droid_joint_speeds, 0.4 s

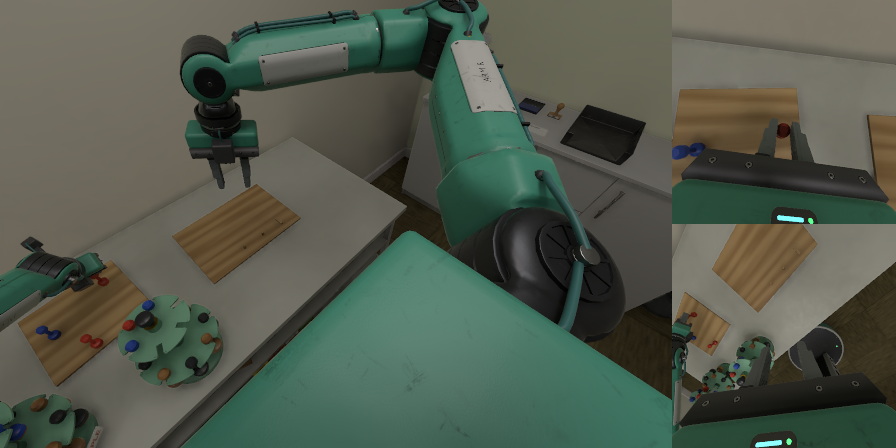R joints 106 50 -100 113 99 -82 96, 546 -209 400, 7 8 -99, -55 -83 -11, 39. L joints 77 15 -115 50 -114 33 -125, 851 152 100, 58 -4 -81, -8 -100 0, 19. Torso joints 788. Base. Camera 112 -56 773, 44 -45 -78, -71 -70 0

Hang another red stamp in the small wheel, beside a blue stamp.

[0.00, 0.00, 0.00, -0.01, 0.00, 0.00, -0.01, 0.65, 0.29, 0.51, -0.07, 1.17, -0.56, 0.24, 0.57, 0.87, 0.000, 0.000, 0.000, 0.000]
